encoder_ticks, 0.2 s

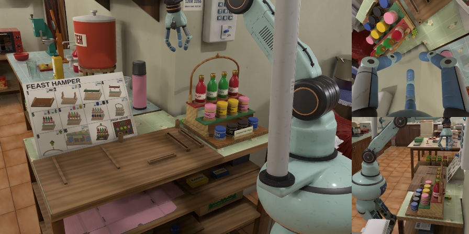R joints -11 33 51 -15 91 -10, 587 48 396, 1 -24 -97, 94 34 -7, 41, tips 0 -28 146, 24 14 146, -25 14 146. Torso joints 282. Base. Camera -483 810 634, 75 -53 -40, -56 -82 3
1926,2423,2624,1879,3081,1939,41,0,-28,146,24,14,146,-25,14,146,282,0,0,2048

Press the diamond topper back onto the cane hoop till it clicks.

1887,2483,2593,1828,3078,2013,41,0,-28,146,25,14,146,-25,15,146,282,0,0,2048
